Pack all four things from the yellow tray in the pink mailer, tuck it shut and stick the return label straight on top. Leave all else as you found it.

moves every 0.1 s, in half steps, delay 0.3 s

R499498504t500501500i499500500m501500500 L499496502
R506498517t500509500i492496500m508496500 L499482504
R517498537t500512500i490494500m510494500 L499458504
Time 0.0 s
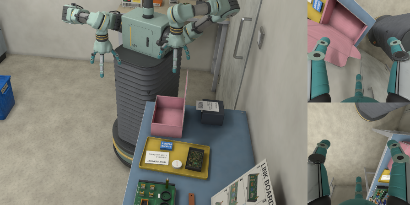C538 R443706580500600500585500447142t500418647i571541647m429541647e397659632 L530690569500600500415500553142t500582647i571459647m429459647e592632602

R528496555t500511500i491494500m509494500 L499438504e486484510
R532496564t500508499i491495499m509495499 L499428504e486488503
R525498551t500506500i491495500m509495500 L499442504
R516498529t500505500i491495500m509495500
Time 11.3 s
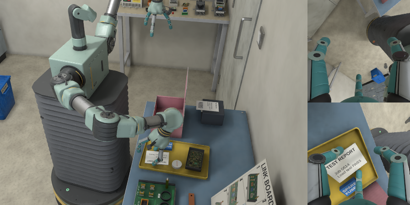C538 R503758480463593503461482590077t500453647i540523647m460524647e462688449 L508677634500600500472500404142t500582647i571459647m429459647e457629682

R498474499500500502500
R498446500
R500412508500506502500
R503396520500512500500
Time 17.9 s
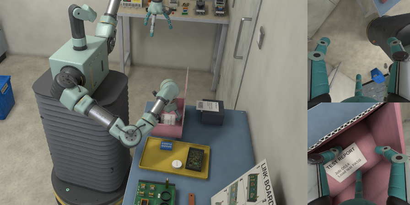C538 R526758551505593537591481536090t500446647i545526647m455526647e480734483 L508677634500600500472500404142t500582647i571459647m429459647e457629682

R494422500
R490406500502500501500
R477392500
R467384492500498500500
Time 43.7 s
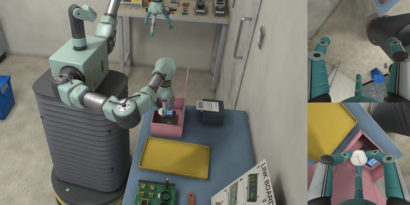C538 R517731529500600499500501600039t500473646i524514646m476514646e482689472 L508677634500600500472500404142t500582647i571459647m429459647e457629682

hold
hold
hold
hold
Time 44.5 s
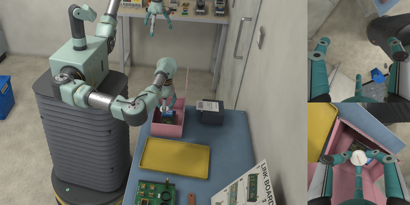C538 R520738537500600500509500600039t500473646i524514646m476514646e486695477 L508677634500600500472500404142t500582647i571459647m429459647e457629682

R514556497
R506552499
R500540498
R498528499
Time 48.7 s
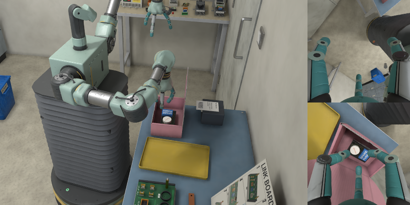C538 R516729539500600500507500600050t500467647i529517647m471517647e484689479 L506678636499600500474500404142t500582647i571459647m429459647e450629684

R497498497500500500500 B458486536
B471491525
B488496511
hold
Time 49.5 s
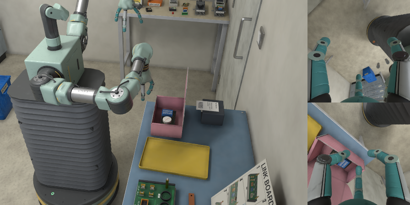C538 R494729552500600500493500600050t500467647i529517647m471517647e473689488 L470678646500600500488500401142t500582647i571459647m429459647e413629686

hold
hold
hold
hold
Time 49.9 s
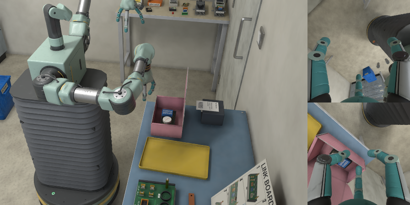C538 R493728552500600500493500600050t500467647i529517647m471517647e472689488 L469677646500600500488500401142t500582647i571459647m429459647e412629686

hold
hold
hold
L498498500
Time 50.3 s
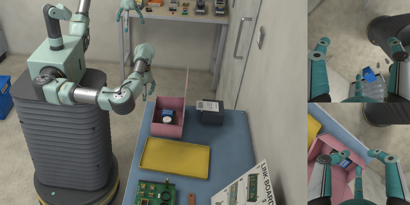C538 R494729552500600500493500600050t500467647i529517647m471517647e472689488 L470678646500600500488500401142t500582647i571459647m429459647e412629686

L500498506498496499500
L499498513495492497500
L500496523490488494500e484516520
L498498532487486491500e478524528
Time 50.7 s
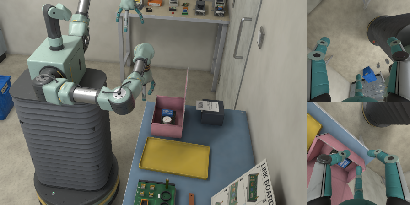C538 R493729552500600500493500600050t500467647i529517647m471517647e472689488 L470677647500600500488500401142t500582647i571459647m429459647e412630686

L499500539483482490500e472532536
R498498499 L499504546481478488500e469542543
L502506551477476489500e468550545
L503512555474474488500e467560549
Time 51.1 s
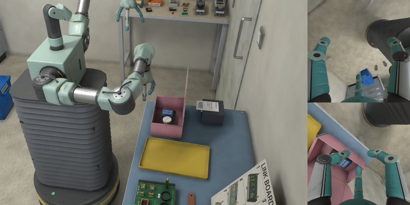C538 R494729552500600500493500600050t500467647i529517647m471517647e472689488 L470677651504600494495494400142t500582647i571459647m429459647e408634691

L506518556470472487500e468570553
L509524553466472488500e473580556
L515530550464472488500e481590554
L521538544461474491500e490598552
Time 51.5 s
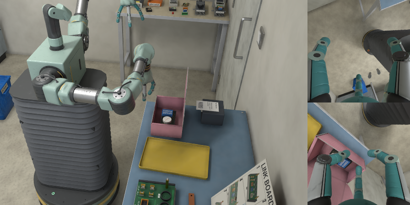C538 R494729552500600500493500600050t500467647i529517647m471517647e472689488 L472679660513597480509479403142t500582647i571459647m429459647e401644700

L527544534461476491500e501604547
L536548522459480494500
L543550508460484496500
L551550491458488498500e542606529
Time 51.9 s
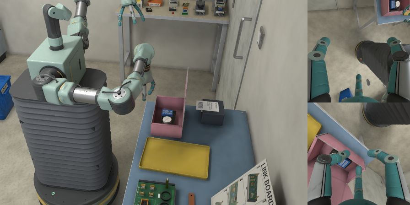C538 R494729552500600500493500600050t500467647i529517647m471517647e472689488 L475685669524589461523456413142t500582647i571459647m429459647e398662710

L559548473461490499500e557604521
L567542456463494501500e571600513
L572534441466498502500e586588505
L572526424469502501500e595578493
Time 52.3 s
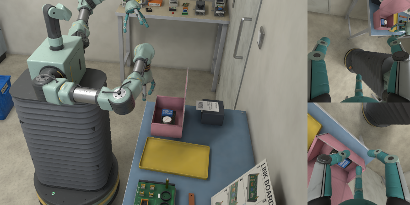C538 R494729552500600500493500600050t500467647i529517647m471517647e472689487 L484694669530575442529434430142t500582647i571459647m429459647e404681716

Re499500502 L570516410474506502500e601564485
Re499500502 L568508401478508503500e605546476
L564496393483510504500e608528471
L559488388488510503500e605514466
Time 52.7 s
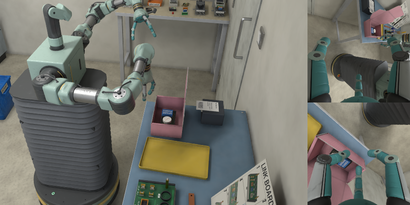C538 R494729552500600500493500600050t500467647i529517647m471517647e472689487 L497700658530562427531422446142t500582647i571459647m429459647e420695715

L551482388492510502500e599500461
Re500500500 L543480390496510501500e590488457
Re500500500 L535476394498510500500e582478457
Re501502504 L529476400500508500500e576472456
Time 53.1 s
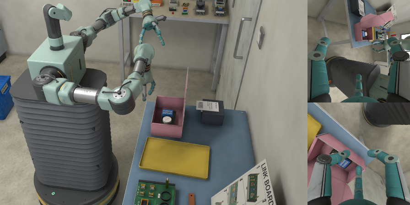C538 R494729552500600500493500600050t500467647i529517647m471517647e472688487 L508700639523555420530418452142t500582647i571459647m429459647e438698709

L522474408502506500500e566466457
L515476418504506499500e558468459
L511478429506506499500e547468464
L508480440506504499500e537466468
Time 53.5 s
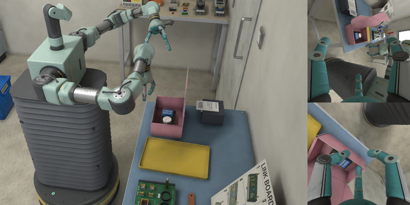C538 R494729552500600500493500600050t500467647i529517647m471517647e472688487 L515697620518554418528417451142t500582647i571459647m429459647e452694701

L504484451506502499500
L501486463
L500490475
L499494486
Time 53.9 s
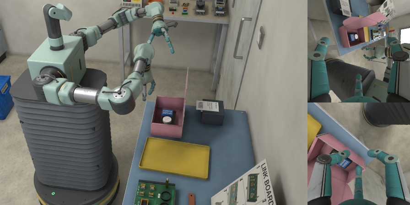C538 R494729552500600500493500600050t500467647i529517647m471517647e472688488 L517693608515557419526419448142t500582647i571459647m429459647e458687696

L499496494
hold
hold
L497496497502502500500
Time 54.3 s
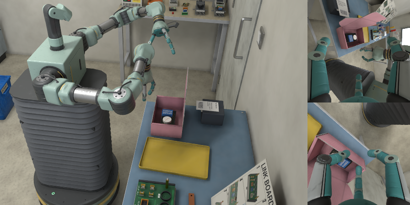C538 R494729552500600500493500600050t500467647i529517647m471517647e472688488 L518692604515558420526419447142t500582647i571459647m429459647e460686694

hold
hold
L498498499e511520493
Le518540489
Le525550484
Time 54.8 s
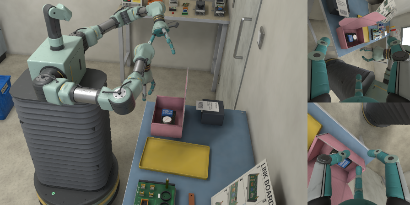C538 R494729552500600500493500600050t500467647i529517647m471517647e472688488 L518692604515558420525420446142t500582647i571459647m429459647e461686693

Le521544484
Le520540483
Re500504502 Le522542480
Le523542476
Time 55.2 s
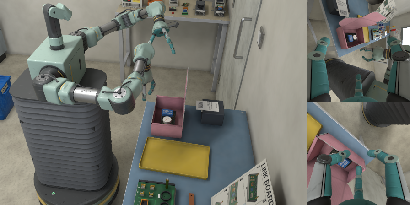C538 R494729552500600500493500600050t500467647i529517647m471517647e472688488 L518692604515558420525420446142t500582647i571459647m429459647e464693692

Le523536476
hold
hold
hold
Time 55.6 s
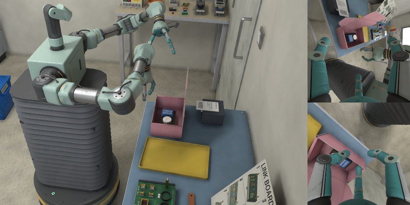C538 R494729552500600500493500600050t500467647i529517647m471517647e472689488 L518692604515558420525420446142t500582647i571459647m429459647e467700688

hold
R503492487499492496500t500502500i497498500m502499500 L511492479t500497500i498501500m502501500
R508488475500482494500t500505500i495497500m504497500 L529488458500502500500t500489500i490506500m510506500
R515482461500470490500m504497500 L549484430502504500500t500488500i490506500m510506500
R519480452500464485500t500501499i498499499m502499499 L563482414502504501500t500490500i490506500m510506500
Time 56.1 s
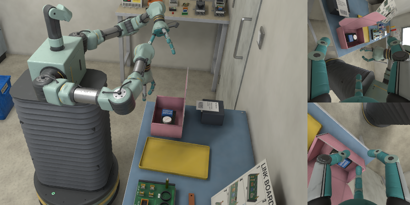C538 R494729552500600500493500600050t500467647i529517647m471517647e472688487 L518692604515558420525420446142t500582647i571459647m429459647e468701687

R522476447500460484500t500505499i494496498m507496498 L569480404504504501500t500493500i491505500m509505500
R521474445500458484500t500502499i498498499m502499499 L571478404504504501500t500494500i490506500m510506500
R520474448498458484500t500505499i494497498m506497498 L569478404504506499500t500495500i490505500m510505500
R520474448498458484500t500504499i495497498m505497498 L567478407502504500500t500494500i491505500m509505500
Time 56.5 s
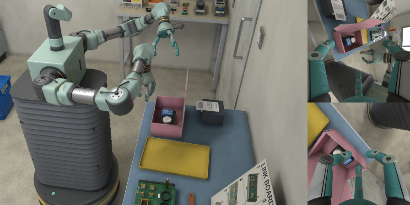C538 R497726545507600500475501597041t500471646i524514646m475514646e469685480 L527690592512559420525420445121t500569647i560466647m440466647e478696673

R522474447500458484500t500499501i502502501m498501501 L560482417502504500500t500493500i490506500m510506500
R521474445500458484500 L548484435t500492500i490506500m510506500
R522474447500458484500i505503502 L527488460t500492500i490506500m510506500
R522474447498458484500t500498501 L508492484500500500500t500492500i490506500m510506500
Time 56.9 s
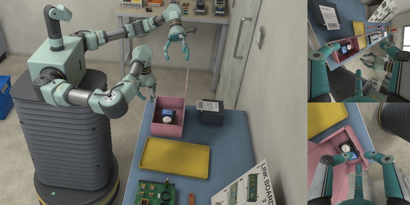C538 R501722536516599503451506587028t500477645i518511644m481511644e463682471 L540687575509561421523422442100t500562647i548472647m452472647e487688654

R522474449498458484500 L500496498t500492500i490506500m510506500
R522474449500458484500 Lt500492500i489506500m511506500
R522474449500458484500 Lt500489500i489506500m511506500
R524476447500458484500 Lt500488500i495503500m505503500
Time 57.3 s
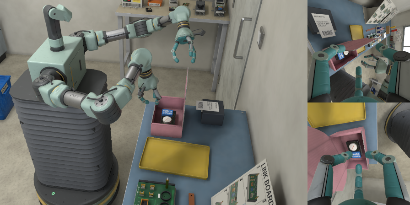C538 R506718526524597508431512571037t500473647i523514646m477513646e457680463 L545685568508562422523422441075t500552647i537479647m463479647e488684647

R522476447498458484500 Lt500488500i495503500m505503500
R522476447498458484500 Lt500487500
R522474447500458484500 L496498501t500496499i494504498m506504498
R524474447500458484500 Lt500487495i482511492m518511492
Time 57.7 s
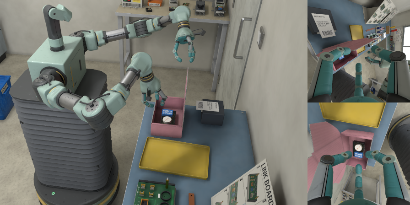C538 R510714517531594515416520551038t500473647i523514646m477513646e451681455 L545685568508561422523422441051t500539647i527485647m473485647e488684647

R524474447500458484500 Lt500497499i497502499m503502499
R522476449498458484500 Lt500488496i489506495m511506495
R522476449498458484500 Lt500502503i509495504m491494504
R523476451500458484500 Lt500502502m492495503
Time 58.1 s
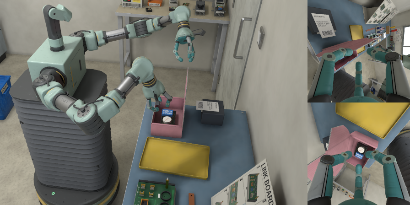C538 R515709508535591523408528528038t500473647i523514646m477513646e445682450 L545685568508561422523422441026t500527645i516491643m484491643e488685647

R525478452500458484500
R526482456500458484500
R526488463498458484500 Li502499500
R527494468498458484500
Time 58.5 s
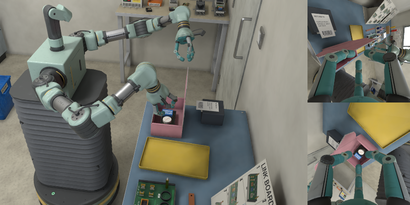C538 R519705499536587532407537503038t500473647i523514646m477513646e442682447 L545685568508561422523422441033t500526646i521488646m479488646e488685647

R530500478498458484500
R532506486500458484500
R533512494500458482500
R535520501500458482500
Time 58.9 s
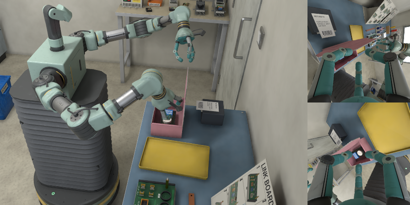C538 R524704492535584541413546480038t500473647i523514646m477513646e443683448 L545685568508561422523422441038t500527647i523487646m477486646e488685647

R536528512498458484500
R535532518498460484500
R532534521499464486500
R526530520499470488500
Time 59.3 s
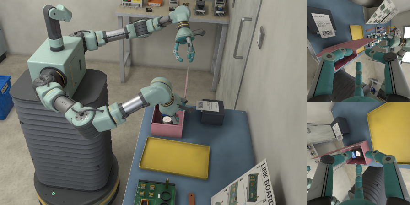C538 R531707491532581550427554459038t500473647i523514646m477513646e448685451 L545685568508562422523422441038t500527647i524487646m477486646e488685647

R516518515
R504506509499492496500
hold
R496498501
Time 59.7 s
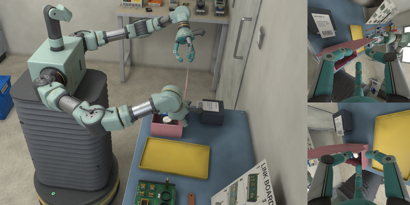C538 R537713494526579555442559444038t500473647i523514646m477513646e454687457 L545685568508562422523422441038t500527647i524487646m477486646e488685647

hold
hold
hold
R497496505 L496496501
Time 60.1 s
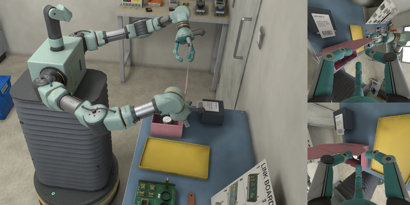C538 R537713494526579556443559443038t500473647i523514646m477513646e454687457 L545685568508561422523422441038t500527647i524487646m477486646e488685647

L495496503
hold
hold
R497498503
